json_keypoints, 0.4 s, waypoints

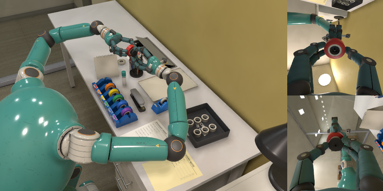R 539 7 290, -10 99 11, -3 11 -99, 31, tips 0 -25 145, 12 24 147, -12 24 147. L 536 49 293, 9 -99 -11, 100 10 -2, 46, tips 0 32 146, 12 -31 147, -12 -31 147. Base. Camera -111 -808 985, 48 56 -68, 76 -65 0
{"right": {"points": [551.1, -111.2, 276.6, 540.2, 4.6, 315.7, 538.5, 10.3, 264.7], "thumb": [0.0, -24.6, 145.2], "index": [11.5, 23.7, 146.7], "middle": [-11.5, 24.1, 146.5]}, "left": {"points": [524.9, 167.4, 306.7, 569.2, 51.9, 292.5, 503.3, 45.4, 293.9], "thumb": [0.0, 32.2, 145.5], "index": [11.5, -31.1, 146.7], "middle": [-11.5, -31.1, 146.8]}, "base": [0.0, 0.0, 0.000]}

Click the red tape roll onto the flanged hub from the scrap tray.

{"right": {"points": [550.9, -111.1, 276.8, 539.8, 5.5, 308.4, 538.6, 9.5, 272.2], "thumb": [0.0, -15.8, 142.4], "index": [11.5, 15.7, 144.7], "middle": [-11.5, 17.3, 144.6]}, "left": {"points": [525.0, 161.3, 305.9, 561.9, 45.1, 291.8, 511.0, 40.1, 292.9], "thumb": [0.0, 15.0, 141.4], "index": [11.5, -18.1, 143.7], "middle": [-11.5, -17.1, 143.8]}, "base": [-0.1, 0.1, 0.000]}
